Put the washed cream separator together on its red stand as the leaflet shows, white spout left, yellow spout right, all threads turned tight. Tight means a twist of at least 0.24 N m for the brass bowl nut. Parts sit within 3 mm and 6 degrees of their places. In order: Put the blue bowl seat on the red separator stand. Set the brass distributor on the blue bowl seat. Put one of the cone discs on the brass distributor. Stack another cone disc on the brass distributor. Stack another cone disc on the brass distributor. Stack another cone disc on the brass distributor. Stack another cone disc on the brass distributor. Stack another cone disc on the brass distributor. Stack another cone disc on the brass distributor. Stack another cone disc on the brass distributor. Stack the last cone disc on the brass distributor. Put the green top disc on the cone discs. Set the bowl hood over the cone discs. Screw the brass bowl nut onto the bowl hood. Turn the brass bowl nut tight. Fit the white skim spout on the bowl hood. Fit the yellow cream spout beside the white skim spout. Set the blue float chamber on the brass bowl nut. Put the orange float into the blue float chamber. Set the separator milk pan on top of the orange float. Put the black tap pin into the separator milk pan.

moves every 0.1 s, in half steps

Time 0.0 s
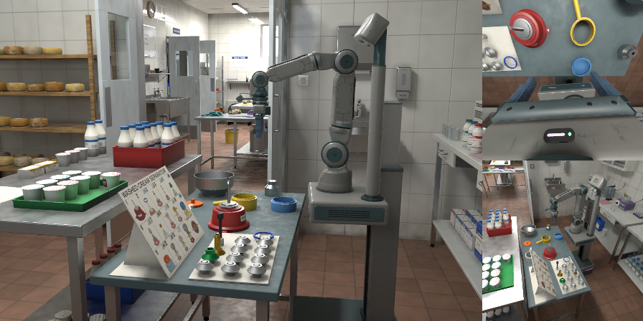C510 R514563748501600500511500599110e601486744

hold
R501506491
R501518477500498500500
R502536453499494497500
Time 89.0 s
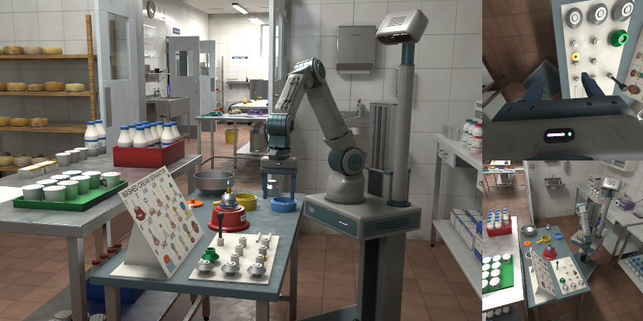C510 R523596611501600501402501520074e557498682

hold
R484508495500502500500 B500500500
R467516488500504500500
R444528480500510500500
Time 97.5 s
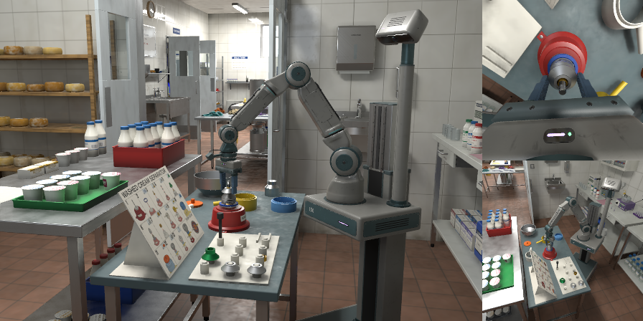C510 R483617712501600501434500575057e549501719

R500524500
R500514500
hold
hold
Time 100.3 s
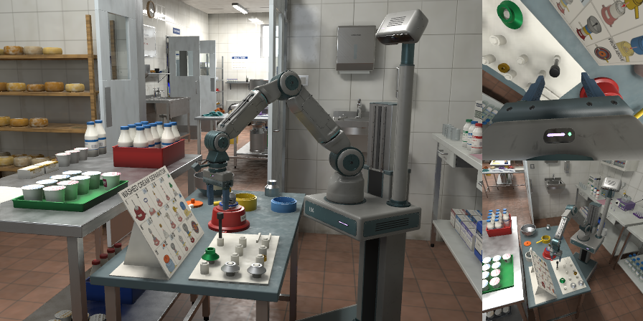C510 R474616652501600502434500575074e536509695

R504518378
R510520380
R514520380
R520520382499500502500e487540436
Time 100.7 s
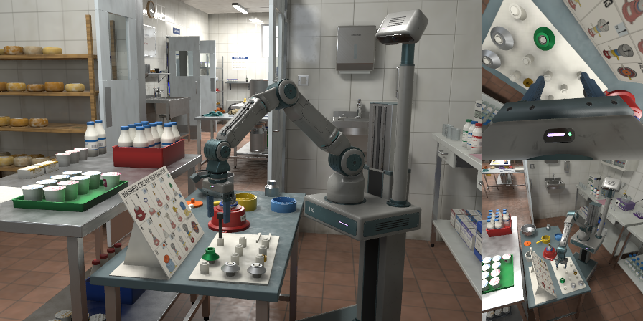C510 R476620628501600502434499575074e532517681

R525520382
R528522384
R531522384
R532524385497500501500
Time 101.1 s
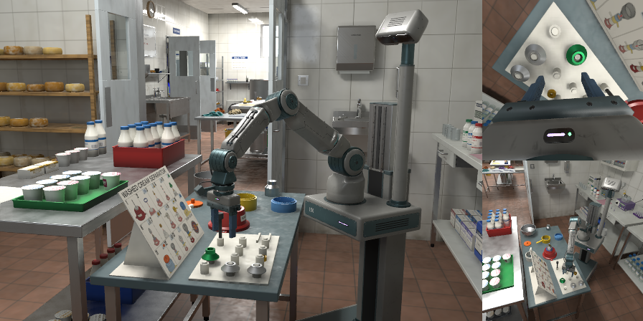C510 R480624608501600502434499575074e531525667

R533528392
R524534416
R517538442
R508532474
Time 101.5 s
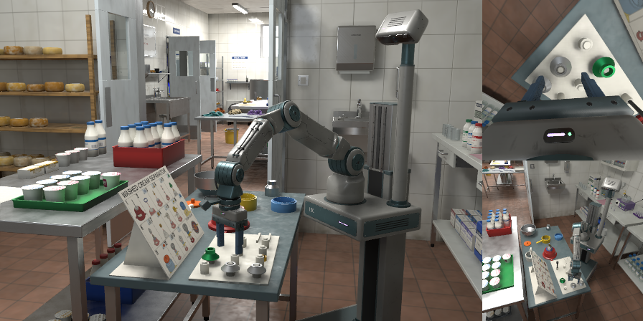C510 R485630590500600501434499575074e532535655

R504520491
hold
R500502500
hold
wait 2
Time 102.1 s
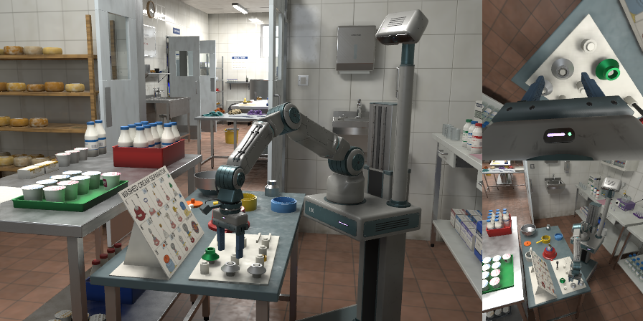C510 R485633589500600501434499575074e531536654

R500520500
R500542500
R500558500
R500554500
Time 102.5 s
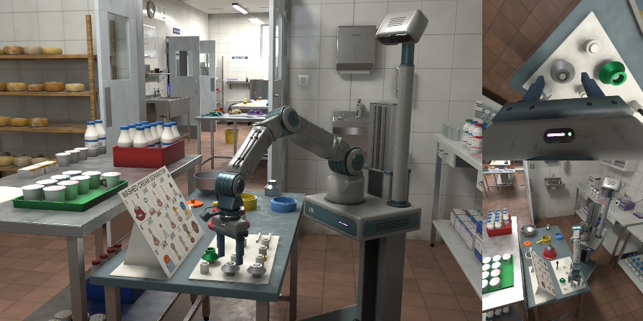C510 R485639589500600501434500575074e530540653

R501540503
R500522500
R500508500
hold
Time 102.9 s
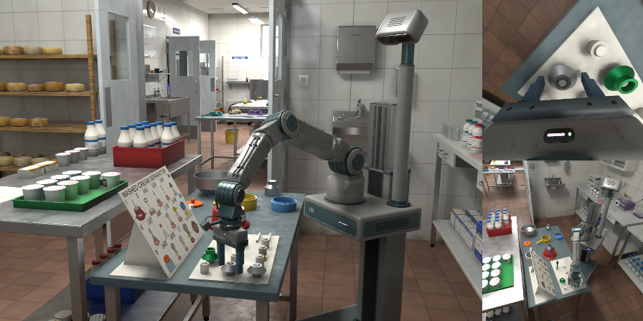C510 R486646589500600501434499575074e529543652

hold
hold
R500498500500500500480
hold
R500500500
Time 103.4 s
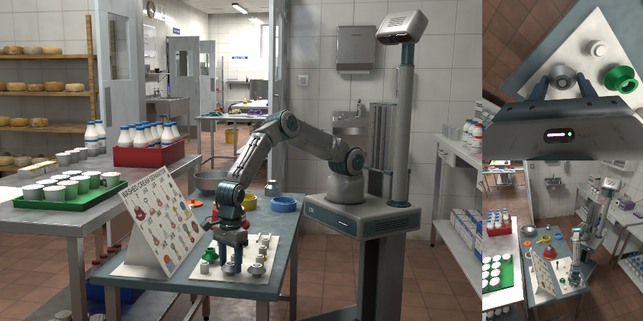C510 R486646589500600501434499575057e529543652

hold
hold
R500500500500500500496
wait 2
R500480500
R499458502
R500434512
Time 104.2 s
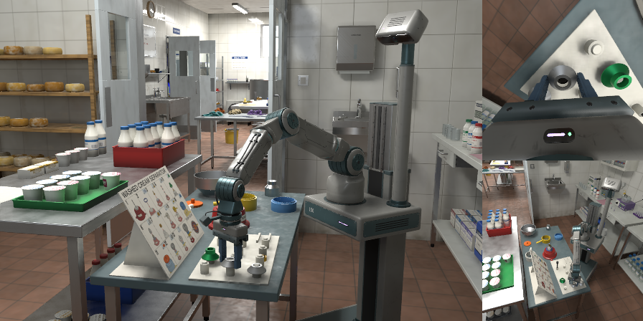C510 R485640589500600501434499575057e530541652

R500424526
R498422554
R495432580e505428568
R495446602
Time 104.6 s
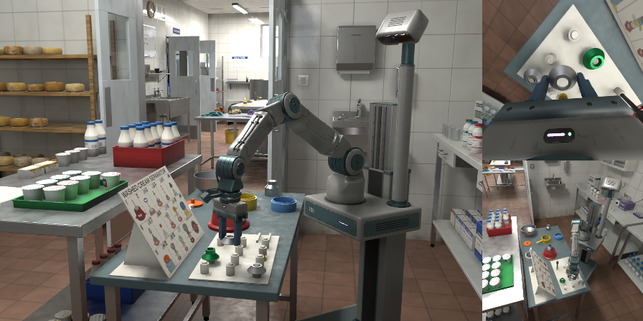C510 R485626601500600500434500575057e532528661

R495458609
R497466610
R497470610
R496472612
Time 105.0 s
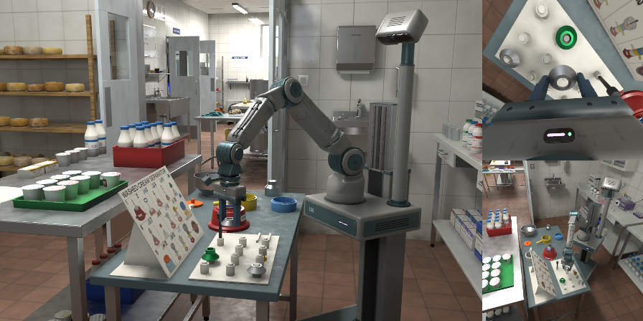C510 R485619623500600500434500575057e535515676

R495470614
R495470614
R496470612
R496472612
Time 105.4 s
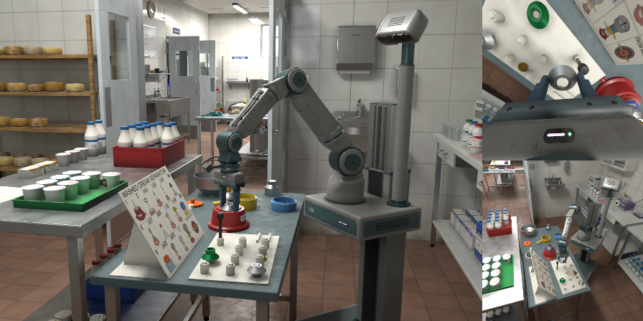C510 R484613645500600500434500575057e541506690

R494470611
R496470612
R496470612
R496470612e533478552
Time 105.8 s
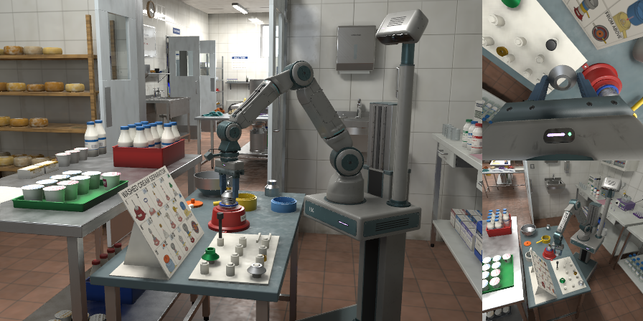C510 R484608665501600500434500575057e548500701

R494470611e532482550
R496470612e531484544
R496472612
R496474612
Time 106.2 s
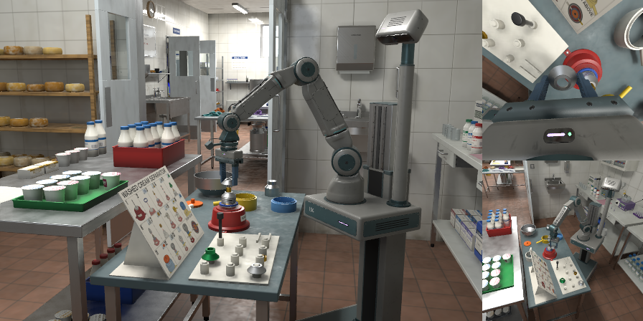C510 R483601690501600500434501575057e555496710

R496480612
R495492602
R496510586
R498528558
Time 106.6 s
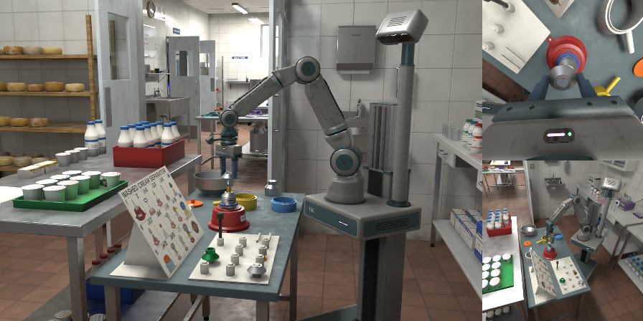C510 R483601709501600499434501575057e558495716

R498536532
R500530512
R498518503
R500508500
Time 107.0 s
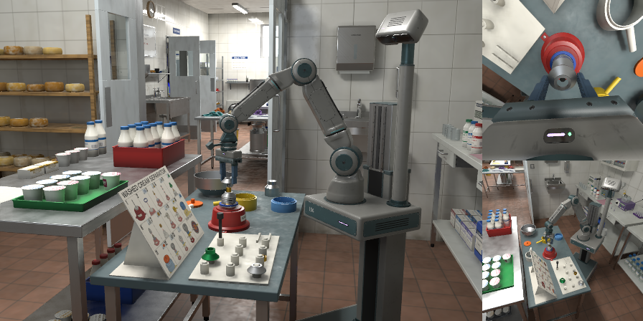C510 R483606712501600500434501575057e555497718

hold
hold
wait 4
R500514500501500498500
R502530501
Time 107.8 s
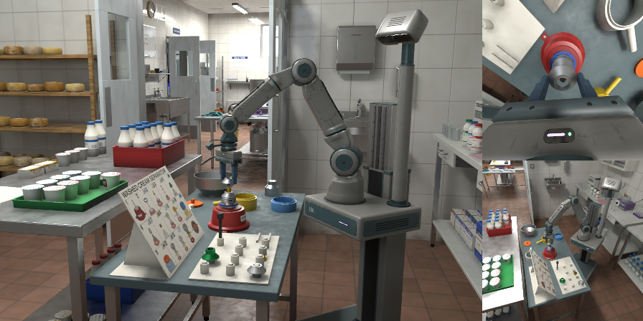C510 R483606712501600500434501575057e555497718

R500540500
R500536500
R500528500
R500522500
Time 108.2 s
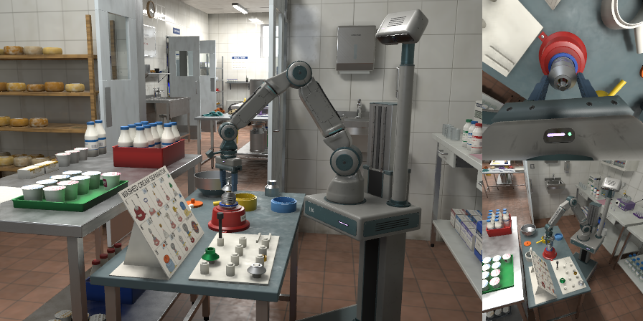C510 R483614712502600500434501575057e551500719

R500522500
R500524500
R500520500
R500512500
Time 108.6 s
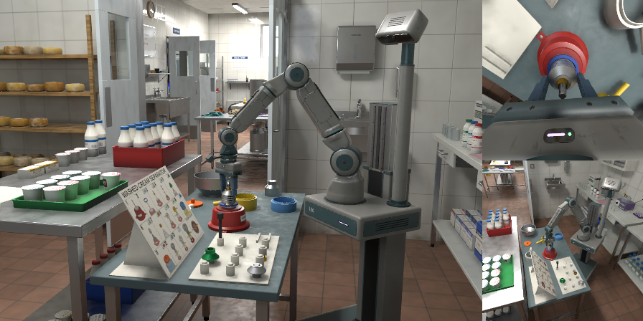C510 R483619712502600500434501575057e548501719

R500506500
hold
hold
hold
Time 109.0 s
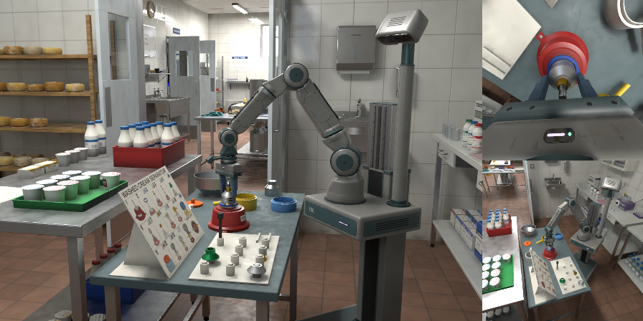C510 R483619712502600500434501575057e548501719

R500500500500500500517
hold
hold
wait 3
R500478500
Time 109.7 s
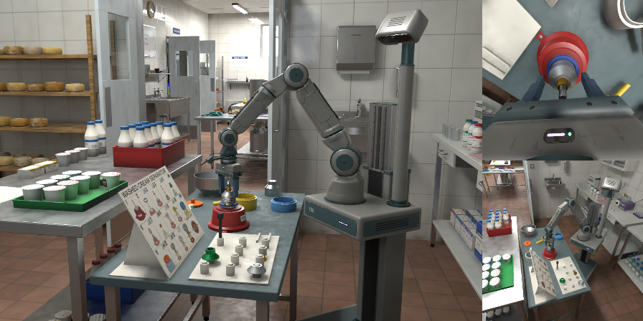C510 R483619712502600500434501575074e548501719

R501454498
R501424491
R504412479
R509420453
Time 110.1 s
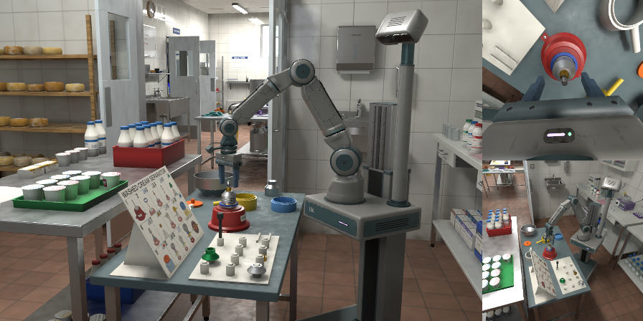C510 R483607710501600500434501575074e555497717

R515440426
R520466401
R521488387e505494470
R524506379e494502470
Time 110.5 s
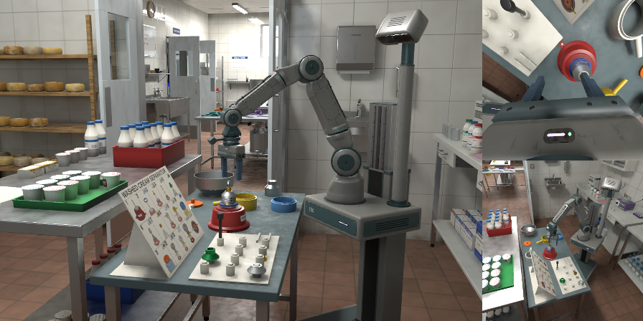C510 R486598692501600501434500575074e560494710

R523516381e485506468
R523520381
R523520381
R523520381
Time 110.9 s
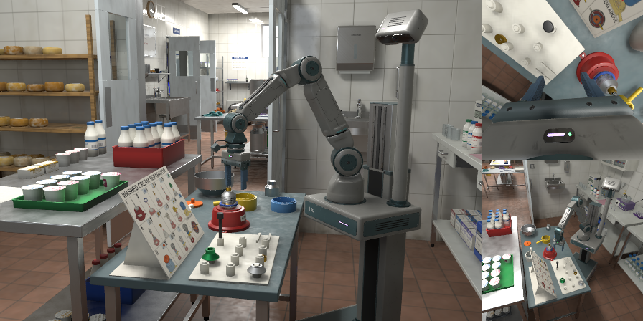C510 R490602668502600501434500575074e556496703

R523520381
R523518381
R523520381
R523520381499500502500
